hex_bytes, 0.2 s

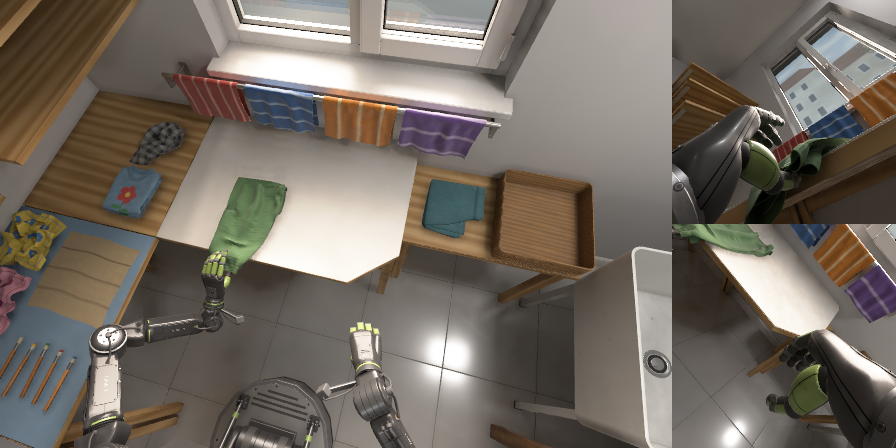R -4 951 40, -1 100 1, -9 -1 100, 50, tips 15 14 124, 21 79 125, 4 79 125, -12 80 122, -27 82 109. L -439 1063 330, 26 9 96, -3 100 -9, 60, tips 16 -15 124, 21 -104 125, 4 -75 125, -12 -77 122, -28 -74 109. Base. Camera 1887, -6 92 39, 100 7 0

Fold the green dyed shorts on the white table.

8008008008008008007A68008008008008008008008008008008008008008008007F480C8008008008005DE80081A8008008008008008288008008278007FF82A800800800800
